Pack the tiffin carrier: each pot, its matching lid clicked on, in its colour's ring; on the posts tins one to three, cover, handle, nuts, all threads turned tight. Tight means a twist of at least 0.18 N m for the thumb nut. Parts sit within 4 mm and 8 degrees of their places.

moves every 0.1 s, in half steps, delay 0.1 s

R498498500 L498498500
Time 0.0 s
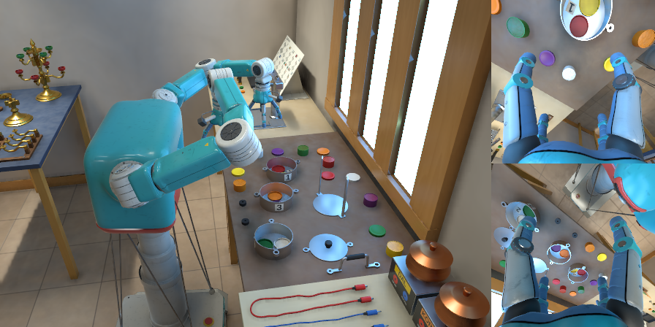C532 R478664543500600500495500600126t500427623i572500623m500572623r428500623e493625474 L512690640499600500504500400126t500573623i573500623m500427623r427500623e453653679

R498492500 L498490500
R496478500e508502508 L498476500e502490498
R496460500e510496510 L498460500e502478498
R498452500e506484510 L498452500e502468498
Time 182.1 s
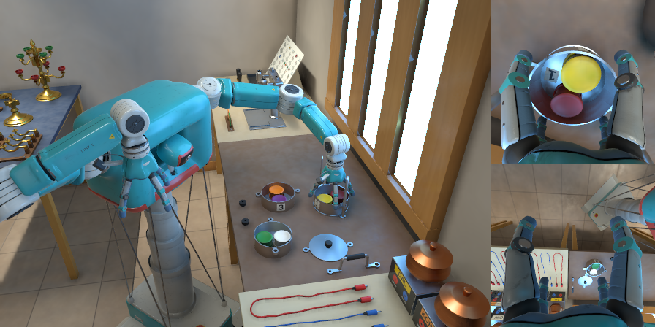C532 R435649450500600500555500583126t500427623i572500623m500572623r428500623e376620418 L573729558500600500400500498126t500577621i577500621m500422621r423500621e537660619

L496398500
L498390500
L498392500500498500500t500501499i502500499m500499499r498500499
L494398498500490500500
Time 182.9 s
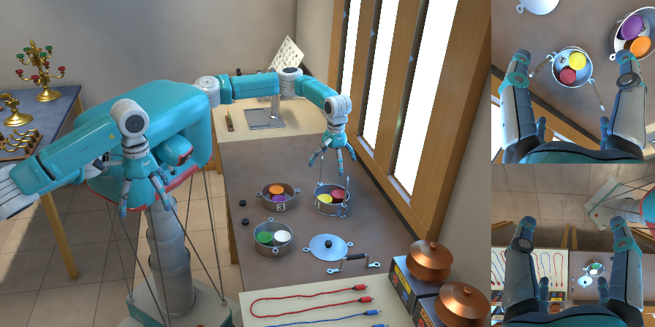C532 R435649450500600500555500583126t500427623i572500623m500572623r428500623e376620418 L569693553500600500403500474126t500578620i578500620m500422620r421500620e537643620

L443516439498428500500
L441520437498428500500
L439520437500428500500
L437522437500426500500
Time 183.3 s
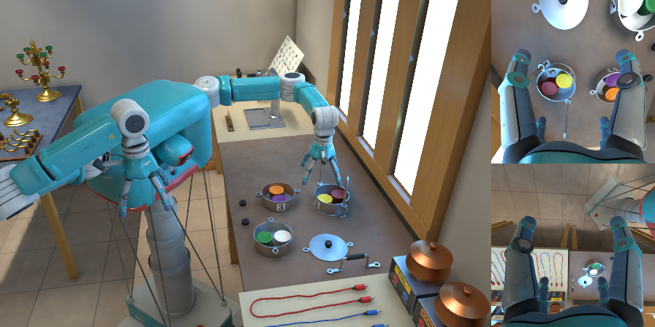C532 R435649450500600500555500583126t500427623i572500623m500572623r428500623e376620418 L556697540500600500430500429126t500578620i579500620m500421620r421500620e538645612

L437522439500426500500
L435522441498428500500
L433520441498428500500
L434520443500428500500
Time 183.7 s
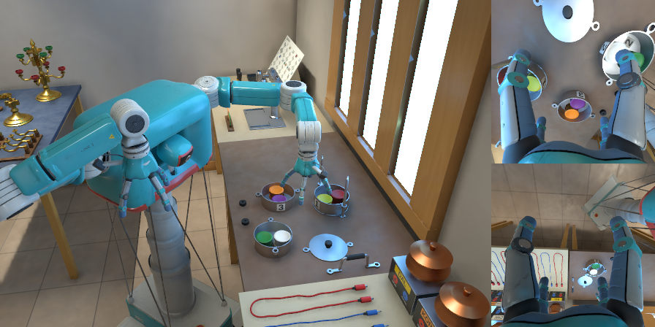C532 R435649450500600500555500583126t500427623i572500623m500572623r428500623e376620418 L542703526500600500477500403126t500578620i579500620m500421620r421500620e538649600

L434522443500428500500
L432524445498426500500
L434524449498426500500
L438528453500428500500
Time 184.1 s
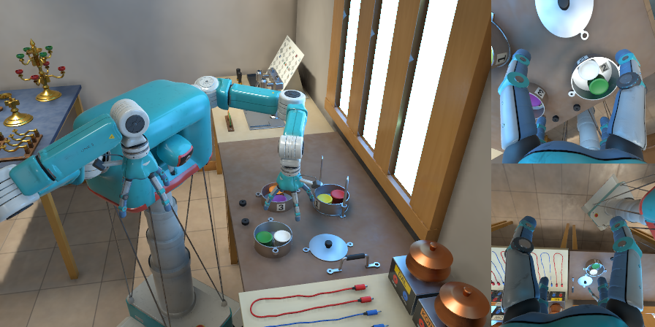C532 R435649450500600500555500583126t500427623i572500623m500572623r428500623e376620418 L530708515500600500525500403126t500578620i579500620m500421620r421500620e536653587

L444532455500432500500
L461532468500444500500
L477526483498458500500
L490514496498478500500
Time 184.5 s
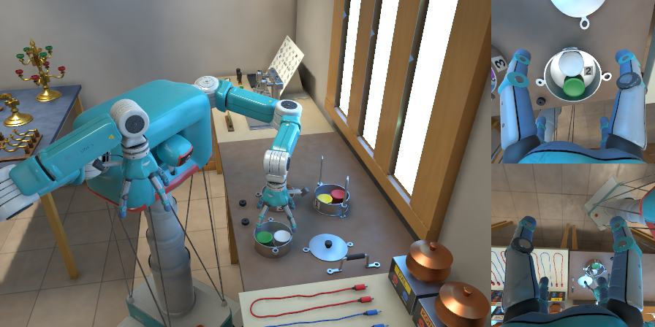C532 R435649450500600500555500583126t500427623i572500623m500572623r428500623e376620418 L518715505500600501570501429126t500578620i579500620m500421620r421500620e531658577

hold
hold
hold
L498516502500500500500
L496536504
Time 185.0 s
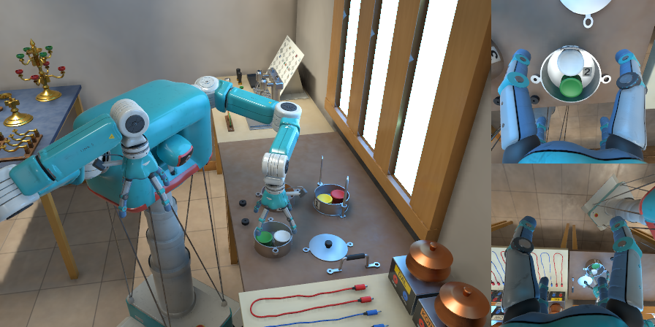C532 R435649450500600500555500583126t500427623i572500623m500572623r428500623e376620418 L517717505500600500574500433126t500578620i579500620m500421620r421500620e531659576

L496548506
L496550506500498500500
L498546504
L498538502t500495503i495500503m500503502r504500502
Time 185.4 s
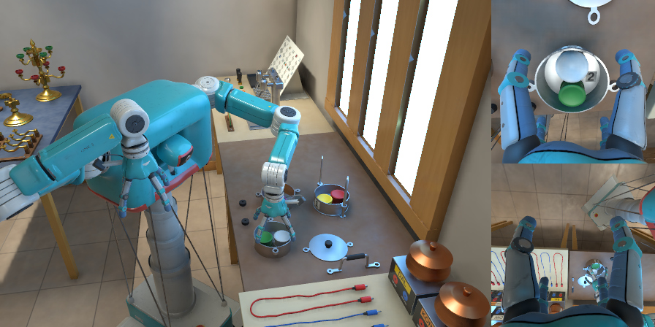C532 R435649450500600500555500583126t500427623i572500623m500572623r428500623e376620418 L517725506500600500575500433126t500578620i579500620m500421620r421500620e530664577

L500528502t500494504i494500503m500504503r505500503
L498520500t500495503i493500503m500504503
L498510500t500497501i493500501m500506502r504500502
Lt500498500m500508501r505500501
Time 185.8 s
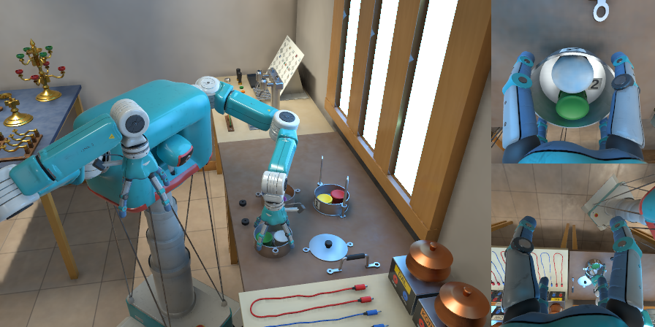C532 R435649450500600500555500583126t500427623i572500623m500572623r428500623e376620418 L516733506500600500575500434126t500574623i574500622m500424621r424500622e529668577

Li495500500m500502501r505500501
Lt500498500i501500500m500498500r506500500
Lt500496500r500500501
Lt500495500r499500500
Lt500496500
Lt500497502i491500503m500509504r510500503
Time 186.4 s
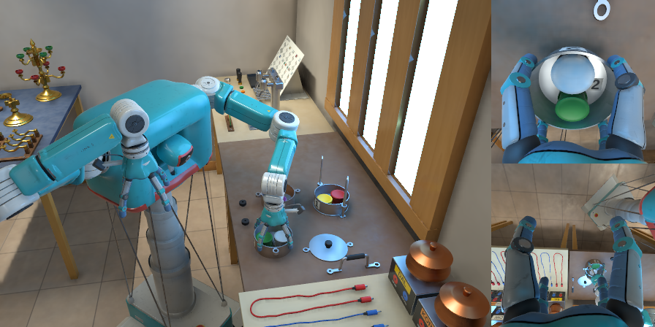C532 R435649450500600500555500583126t500427623i572500623m500572623r428500623e376620418 L516734506500600500575500434126t500568623i571500623m500426622r429500623e529669577

Lt500487503i475500504m500526506r525500504
Lt500476504i461500503m500541506r539500503
Lt500473503i459500502m500542504r541500502
Lm500538504
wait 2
Lt500474502
L500500500
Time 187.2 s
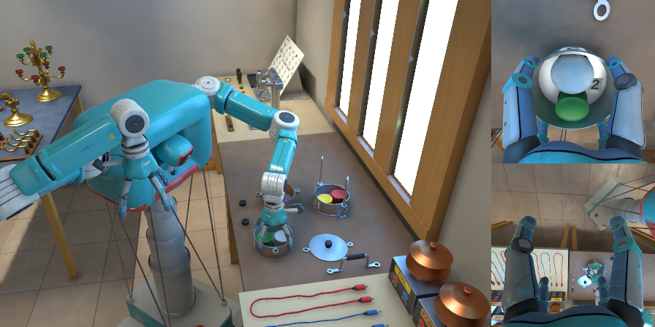C532 R435649450500600500555500583126t500427623i572500623m500572623r428500623e376620418 L516734506500600500575500434122t500566624i567500624m500431624r433500624e529668577

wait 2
L502476506i460501502r540501502
L509452512500496500500i460501502r540501502
L527434529500490500500i460501502r540501502
L544428548500486498500i460502502r540502502
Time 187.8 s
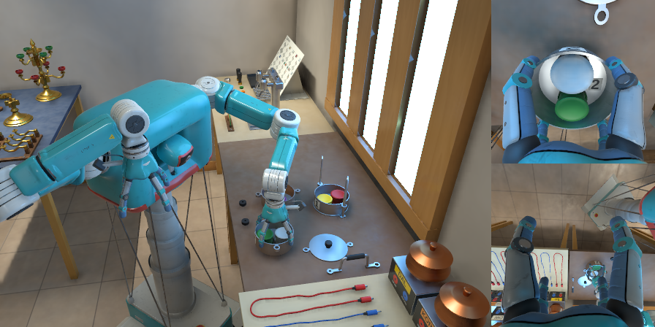C532 R435649450500600500555500583126t500427623i572500623m500572623r428500623e376620418 L518730507500600500576501435122t500566624i567500624m500431624r433500624e530666578

L553430558500486500500i460502502m500537504r540502502
L557432563500486500500i460502502r540502502
L557436563500484500500i460502502r540502502
L559436565500484500500i460502502r540502502
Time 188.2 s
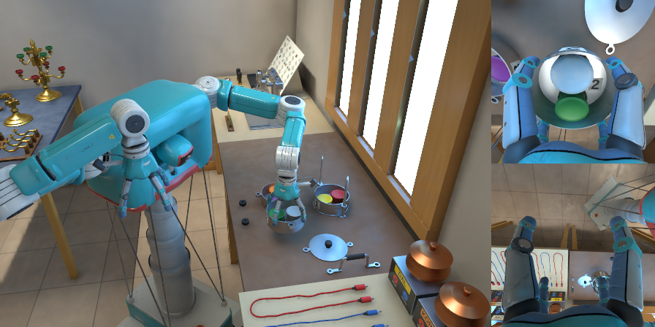C532 R435649450500600500555500583126t500427623i572500623m500572623r428500623e376620418 L529716519500600500582500443122t500566624i567500624m500431624r433500624e536658591

L559436565500486500500i460502501r540502501e511458567
L559438565500486500500i460503501r540503501e507456562
L559438565500484500500i460503501r540503501
L559440565500484500500i460503502r540503502
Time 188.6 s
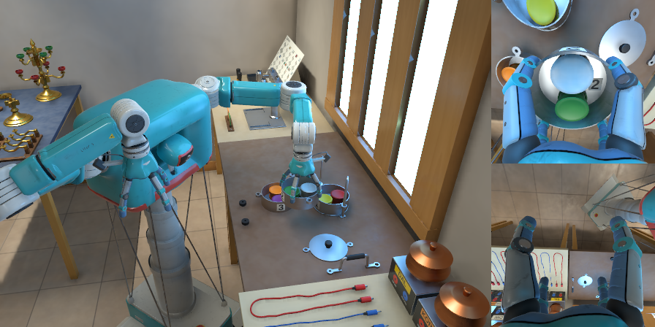C532 R435648450500600500555500583126t500427623i572500623m500572623r428500623e376620418 L540705531500600500588500452122t500566624i567500624m500431624r433500624e538649606

L559438563500486500500i460503501r540503501
L555442561500486500500i460503501r540503501
L544452550500488498500i460503501r540503501
L530464535500492498500i460503501r540503501
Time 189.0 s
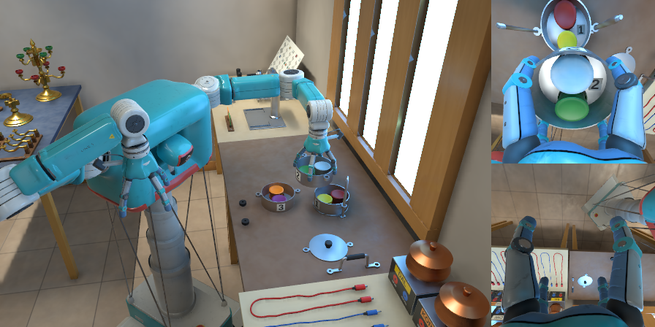C532 R435649450500600500555500583126t500427623i572500623m500572623r428500623e376620418 L555691547499600500593500464122t500566624i567500624m500431624r433500624e538642617

L515480519500496500500i460504501r540504501
Li460504501r540504501
Li460504501m500536504r540504501
Li460504501r540504501
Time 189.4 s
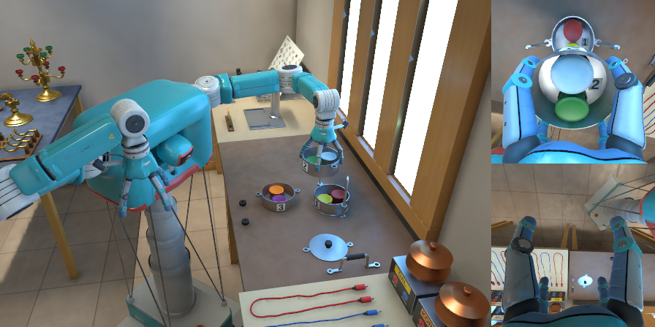C532 R435649450500600500555500583126t500427623i572500623m500572623r428500623e376620418 L560687551500600500594500467122t500566624i567500624m500431624r433500624e537640620

Li460504501r540504501
Li460504501r540504501
L498494500i459504501r540504501
Li459505501r540505501
Li459505501r540505501
Li459505501r540505501
Li459505501r540505501
Li459505501r540505501
L508500506i459505501r540505501
L525512515i459505501m500535504r540505501
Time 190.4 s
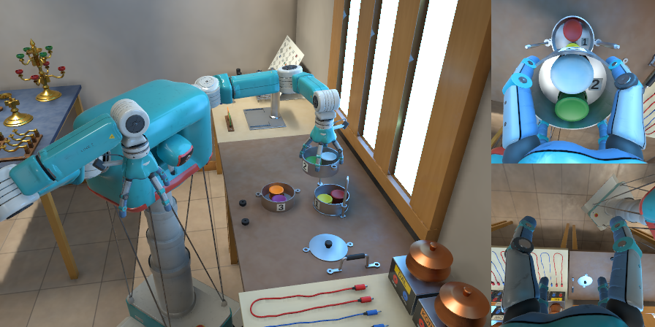C532 R435649450500600500555500583126t500427623i572500623m500572623r428500623e376620418 L560687551500600500594500467122t500566624i567500624m500431624r433500624e537640620

L541524524i459505501r540505501
L547528526i459505501r540505501
L545528524500498500500i459505501r540505501
L535530520i459505501r540505501
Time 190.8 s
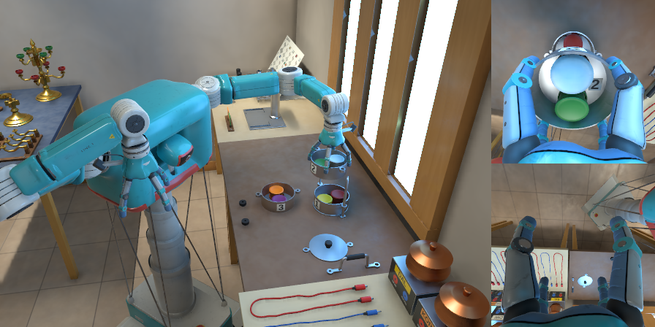C532 R435649450500600500555500583126t500427623i572500623m500572623r428500623e376620418 L569693556500600500595500467122t500566624i567500624m500431624r433500624e537643621

L522526511t500474502i459505501r540505501
L510518504i459506501r540506501
L500514502i459506501m500534504r540506501
L498512502i459506501r540506501
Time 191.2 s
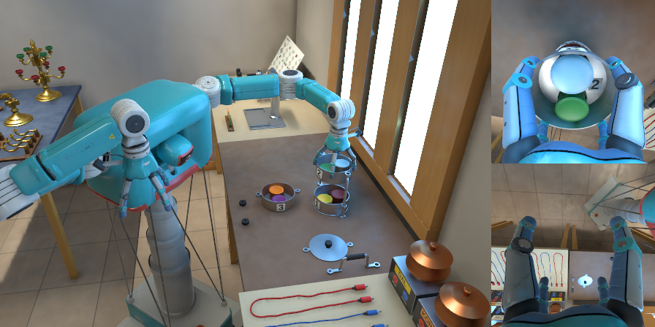C532 R435649450500600500555500583126t500427623i572500623m500572623r428500623e376620418 L573699558500600500595500468122t500566624i567500624m500431624r433500624e537646621

L498506502i459506501r540506501
Li459506501r540506501
Li459506501r540506501
Li459506501r540506501
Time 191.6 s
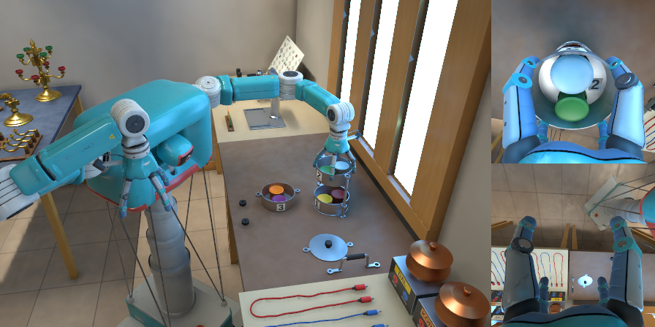C532 R435649450500600500555500583126t500427623i572500623m500572623r428500623e376620418 L573701558500600500595500468122t500566624i567500624m500431624r433500624e537647621

Li459506501r540506501
Li459506501m500533504r540506501
Li459506501r540506501
Li459506501r540506501
Li459506501r540506501
Li459506501r540506501
Li459506501r540506501
Lt500473502i459506501r540506501
L498498502i459506501r540506501
L498516502i459507501m500532504r540507501
L498538502i459507501r540507501
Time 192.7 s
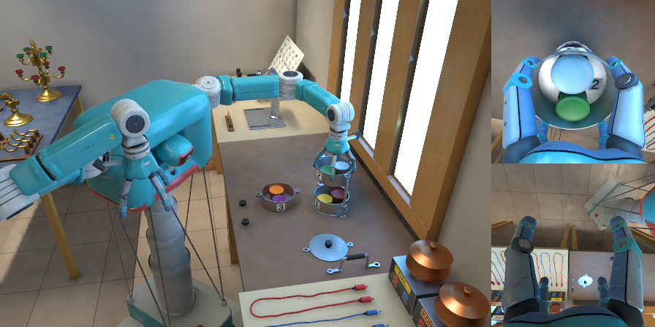C532 R435649450500600500555500583126t500427623i572500623m500572623r428500623e376620418 L573702558500600500595500468122t500566624i567500624m500431624r433500624e537647622

L498554502i459507501r540507501
L498556502i459507501r540507501
L498548502i459507501m500532505r540507501
L498538502i459507501r540507501
